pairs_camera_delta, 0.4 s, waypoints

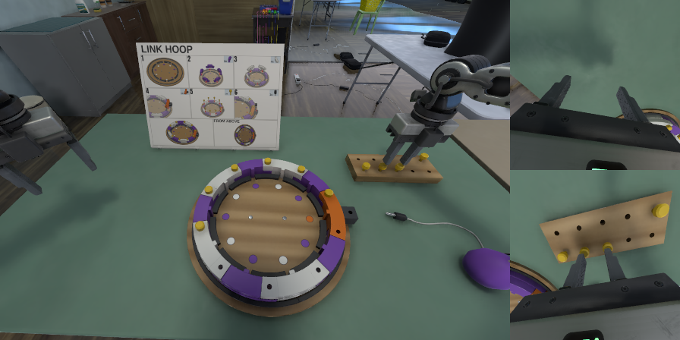R 369 -28 500, 0 68 73, 100 2 -1, 34. L -381 11 382, 0 68 73, 74 -49 45, 83. Base. Head 2 47. Camera 418, 0 -68 -73

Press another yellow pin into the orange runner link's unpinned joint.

R: position x=+116 y=-30 z=+28 rotation rx=+0.4 ry=+0.0 rz=+0.0 | L: position x=+0 y=+0 z=+0 | base forward=+0 left=+0 turn_left=+0.0 | head pan=-0.1 tilt=+0.0
